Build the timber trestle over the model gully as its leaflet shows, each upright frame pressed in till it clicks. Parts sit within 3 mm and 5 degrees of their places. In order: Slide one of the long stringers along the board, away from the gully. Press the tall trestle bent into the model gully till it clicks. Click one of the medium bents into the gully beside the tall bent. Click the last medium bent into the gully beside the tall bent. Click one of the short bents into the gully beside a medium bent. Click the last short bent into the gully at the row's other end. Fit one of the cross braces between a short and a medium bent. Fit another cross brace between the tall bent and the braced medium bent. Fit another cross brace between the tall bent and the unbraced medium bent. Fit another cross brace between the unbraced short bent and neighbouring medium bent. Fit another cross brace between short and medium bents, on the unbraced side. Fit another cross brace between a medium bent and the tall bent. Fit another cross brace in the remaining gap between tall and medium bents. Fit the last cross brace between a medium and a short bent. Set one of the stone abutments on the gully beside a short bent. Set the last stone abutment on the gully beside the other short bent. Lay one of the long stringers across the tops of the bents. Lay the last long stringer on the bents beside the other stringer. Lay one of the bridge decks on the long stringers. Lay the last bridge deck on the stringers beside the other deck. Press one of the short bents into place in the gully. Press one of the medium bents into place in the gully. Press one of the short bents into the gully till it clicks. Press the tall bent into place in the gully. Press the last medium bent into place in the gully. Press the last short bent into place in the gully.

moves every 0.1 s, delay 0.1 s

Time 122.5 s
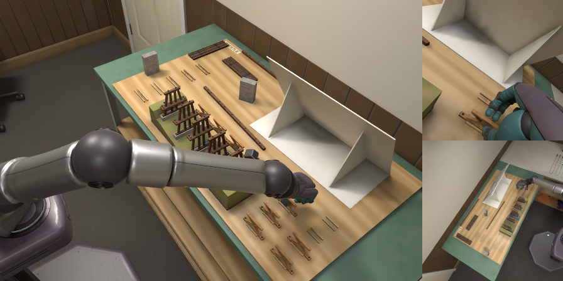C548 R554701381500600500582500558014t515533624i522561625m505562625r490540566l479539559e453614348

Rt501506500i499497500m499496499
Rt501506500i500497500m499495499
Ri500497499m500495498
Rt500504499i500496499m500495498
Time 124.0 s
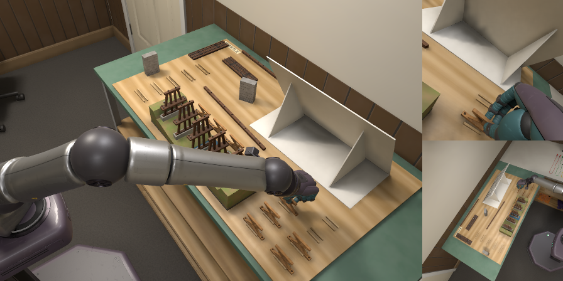C548 R554698381501600500582500558002t515538625i520556625m503554623r490540566l479539559e452612348

hold
R499493500
hold
hold
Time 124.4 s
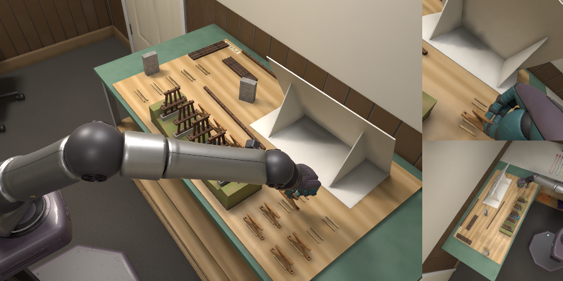C548 R554692382501600500582500558002t515538625i520556625m503554623r490540566l479539559e451610349

hold
R497487502
R494475506
R485462516
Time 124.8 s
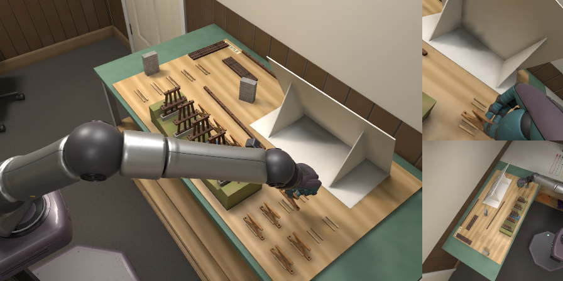C548 R553691382500600500582500558002t515538625i520556625m503554623r490540566l479539559e451610349

R475457527
R466457538500499500500
R460461545500498500500e470467515
R457466549e469469516
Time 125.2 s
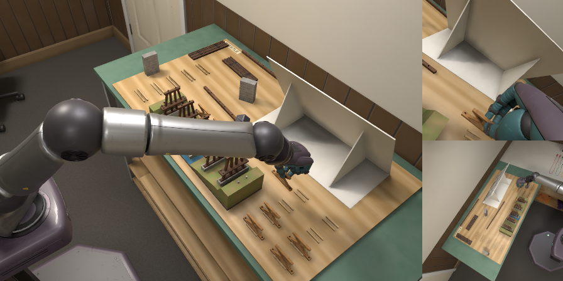C548 R546677391501600500581500558002t515538625i520556625m503554623r490540566l479539559e444601353

R455469550501498501500e469471518
R454471551501498501500
R454472551500498501500
R454474552500498501500
